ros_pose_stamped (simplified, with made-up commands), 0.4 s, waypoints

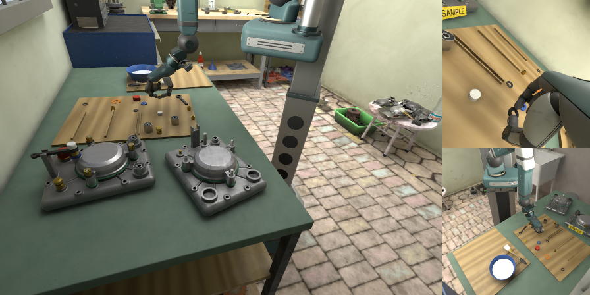R 426 264 846, 3 2 -100, 83 55 4, 6, tips 18 31 107, 18 60 108, 6 45 64. Base. Camera -83 996 1251, 25 -77 -59, -94 -35 6
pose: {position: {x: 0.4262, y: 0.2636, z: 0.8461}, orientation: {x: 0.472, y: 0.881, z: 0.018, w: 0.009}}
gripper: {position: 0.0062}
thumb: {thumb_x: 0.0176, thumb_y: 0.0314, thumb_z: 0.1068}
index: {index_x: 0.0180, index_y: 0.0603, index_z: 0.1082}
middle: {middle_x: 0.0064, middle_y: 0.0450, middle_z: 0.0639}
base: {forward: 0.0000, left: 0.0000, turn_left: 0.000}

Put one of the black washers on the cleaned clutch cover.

pose: {position: {x: 0.4149, y: 0.2847, z: 0.9231}, orientation: {x: 0.447, y: 0.894, z: 0.019, w: 0.009}}
gripper: {position: 0.0000}
thumb: {thumb_x: 0.0176, thumb_y: 0.0384, thumb_z: 0.1029}
index: {index_x: 0.0192, index_y: 0.0523, index_z: 0.1042}
middle: {middle_x: 0.0064, middle_y: 0.0452, middle_z: 0.0636}
